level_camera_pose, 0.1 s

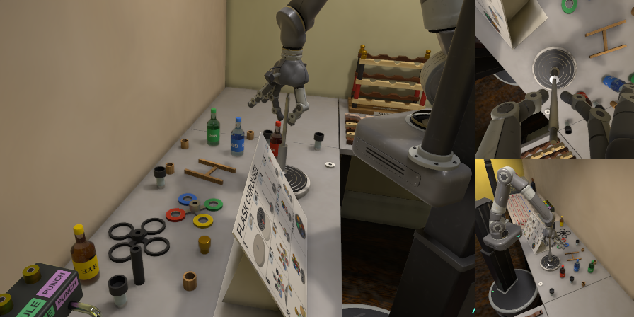R 160 414 1067, 1 100 0, -66 0 75, 22, tips 0 -24 176, 30 122 159, 0 21 178, -30 124 157. Base. Camera 660, 2 47 88, 100 -3 0
R540604517501600500434500575022t500500500i500500500m500500500r500500500 B500500500

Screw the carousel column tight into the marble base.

R540604516501600500409501540022i500504496m500499500
